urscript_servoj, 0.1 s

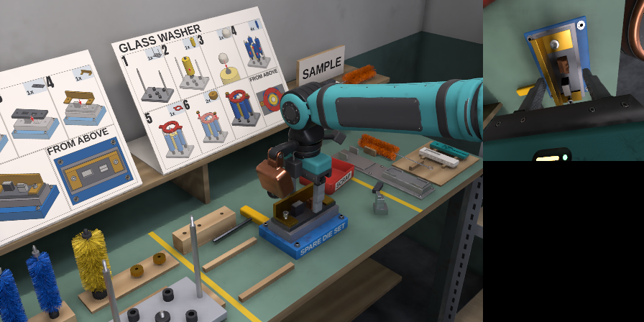R joints -2 5 101 0 73 -90, 702 22 90, 0 0 -100, -100 -3 0, 68. Camera 18 713 749, 69 -53 -50, -62 -78 -4
servoj([-0.0358, 0.0918, 1.7655, -0.0040, 1.2813, -1.5676])
rq_move(96)

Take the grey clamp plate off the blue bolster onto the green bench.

servoj([-0.0358, 0.0969, 1.7954, -0.0038, 1.2455, -1.5682])
